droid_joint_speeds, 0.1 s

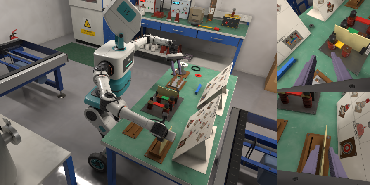R joints 91 59 -98 50 -43 86 -94, 547 -394 75, 10 65 -75, 99 -16 0, 26. L joints 80 81 -71 115 -70 59 -24, 478 247 153, 39 -57 -72, -82 -57 0, 43. Torso joints 271. Base. Camera 627 -1262 938, -25 79 -56, 94 33 6

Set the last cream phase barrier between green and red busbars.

[-0.02, 0.00, 0.00, -0.01, 0.01, 0.00, -0.02, 1.00, 0.00, 0.00, 0.00, 0.00, 0.00, 0.00, 0.00, 0.66, 0.000, 0.000, 0.000, 0.00]
